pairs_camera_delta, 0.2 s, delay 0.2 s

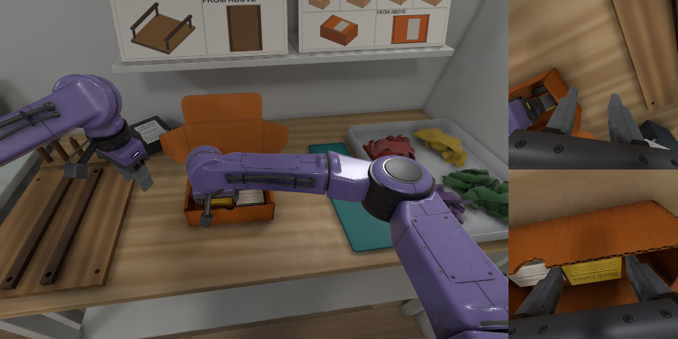R -101 77 669, -4 37 93, -99 7 -7, 86. L -264 22 547, -1 63 77, -87 -38 31, 43. Base. Head -7 46. Camera 1397, 0 -70 -72

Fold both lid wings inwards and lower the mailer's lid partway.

R: position x=+22 y=-49 z=-46 rotation rx=-0.5 ry=-0.4 rz=-0.7 grip=-40 | L: position x=+0 y=+0 z=+0 | head pan=-0.1 tilt=+0.0
